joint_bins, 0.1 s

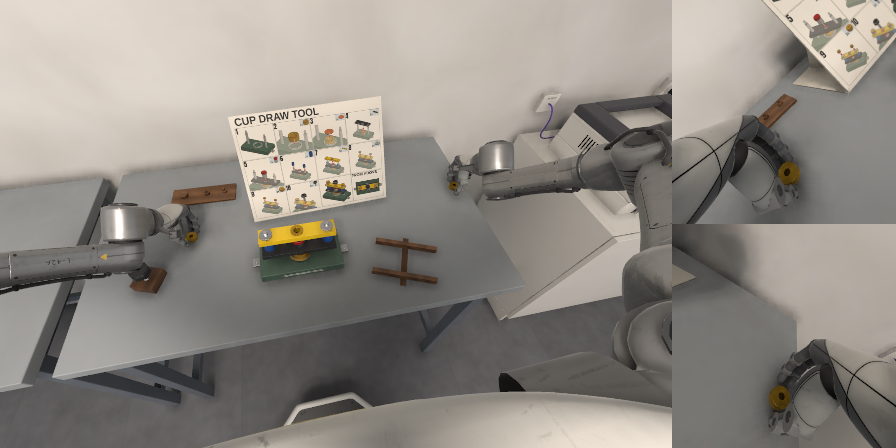R joints 59 63 -108 68 32 -16 94, 714 -530 868, 0 0 -100, 97 -25 0, 44, tips 14 21 134, 26 81 136, 7 81 135, -11 44 71. L joints 58 59 -101 90 18 -25 84, 672 302 868, 0 0 -100, -97 25 0, 28, tips 14 -25 134, 26 -70 136, 7 -69 135, -11 -44 72. Torso joints 865. Base. Camera 129 -15 1554, 59 -12 -80, -20 -98 0

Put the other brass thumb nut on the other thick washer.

128 128 128 128 128 128 128 107 128 128 128 128 128 128 128 128 128 128 128 128 128 128 128 128 128 128 128 63 128 127 128 128 129 128 128 128 128 128 128 128 128 128 128 128
